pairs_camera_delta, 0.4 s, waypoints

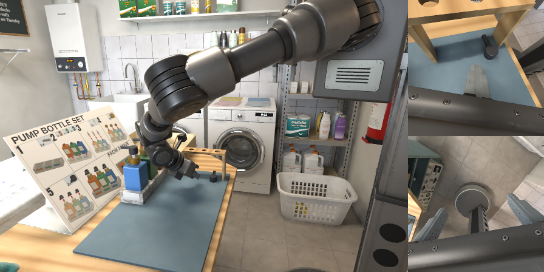R 395 -279 1200, 2 95 32, 86 -18 47, 110. L -28 141 867, 51 47 72, 73 21 -65, 0. Base. Camera 453, -1 -95 -32

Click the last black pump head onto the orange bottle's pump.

R: position x=+0 y=+0 z=+0 | L: position x=+27 y=-1 z=-3 rotation rx=-2.2 ry=-22.5 rz=-5.9 grip=+35 | base forward=+0 left=+0 turn_left=+0.0
